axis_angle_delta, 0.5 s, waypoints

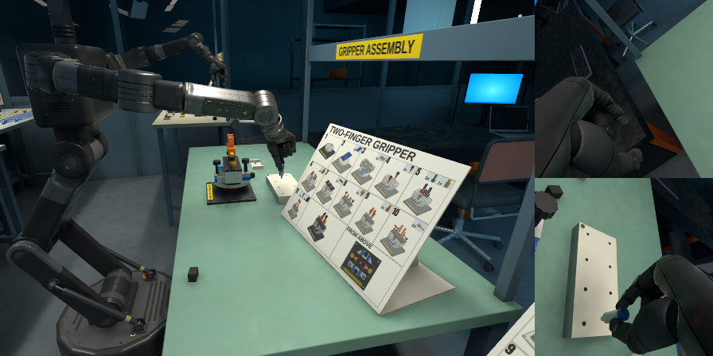R 647 -324 122, 17 -8 -98, 47 88 1, 2, tips 15 35 123, 16 58 125, 6 45 63, -10 43 56, -22 42 51. L 510 425 326, 0 1 -100, -100 0 0, 17, tips 15 -24 124, 16 -69 126, 7 -43 74, -10 -40 66, -21 -39 60. Base. Camera 422 -1213 429, 19 92 -35, 98 -20 0

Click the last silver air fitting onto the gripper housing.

right position: -11.0 9.4 13.7; rotation: 0.05 0.02 1.00 19.8; gripper: 0.0; thumb: 0.1 1.1 -0.4; index: 0.1 -1.1 -0.3; middle: 0.0 0.0 0.0; ring: 0.0 0.0 0.0; little: 0.1 0.0 0.1
left position: 0.0 0.0 0.0; rotation: -0.82 -0.57 0.08 0.1; gripper: 1.7; thumb: 0.0 0.0 0.0; index: 0.0 0.0 0.0; middle: 0.0 0.0 -0.1; ring: 0.0 0.0 -0.1; little: 0.0 0.0 0.0
base: 0.0 0.0 0.0
